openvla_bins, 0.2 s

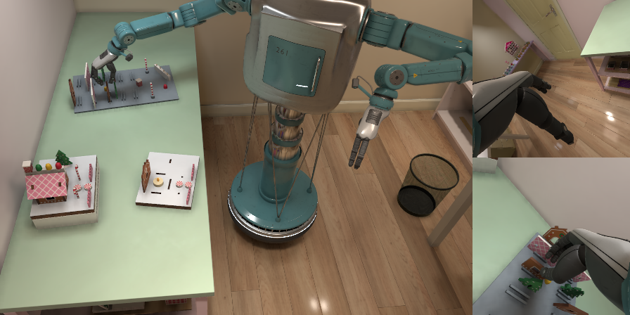R -530 -311 1699, -5 68 73, -96 16 -22, 22, tips 15 29 124, 21 65 125, 4 66 125. L 351 -22 1206, -6 68 73, 39 -66 64, 96, tips 15 12 123, 21 -106 124, 4 -106 125. Base. Camera 1162, 6 -68 -73

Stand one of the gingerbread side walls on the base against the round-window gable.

128 128 128 128 128 128 42 128 128 128 128 126 128 128 126 128 128 128 128 128 128 128 255 128 128 128 128 128 128 128 128 128 128 128 128
